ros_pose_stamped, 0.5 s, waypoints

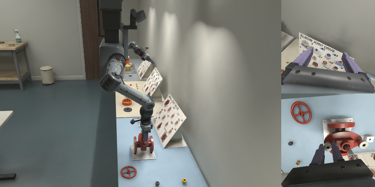R 227 -501 970, 0 0 -100, -16 99 0, 27. L 393 546 1209, 72 26 -64, 34 -94 0, 94. Base. Camera 71 -1687 1856, 9 90 -42, 100 -8 3
right_pose: {position: {x: 0.2267, y: -0.5008, z: 0.9699}, orientation: {x: -0.081, y: 0.997, z: -0.001, w: 0.000}}
right_gripper: {position: 0.0269}
left_pose: {position: {x: 0.3930, y: 0.5456, z: 1.2087}, orientation: {x: -0.892, y: -0.158, z: -0.418, w: 0.072}}
left_gripper: {position: 0.0940}
base: {forward: 0.0000, left: 0.0000, turn_left: 0.000}

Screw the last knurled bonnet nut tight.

right_pose: {position: {x: 0.2266, y: -0.5008, z: 0.9700}, orientation: {x: 0.430, y: 0.903, z: -0.001, w: -0.001}}
right_gripper: {position: 0.0000}
left_pose: {position: {x: 0.3932, y: 0.5455, z: 1.2088}, orientation: {x: -0.892, y: -0.158, z: -0.418, w: 0.072}}
base: {forward: -0.0001, left: 0.0001, turn_left: 0.000}
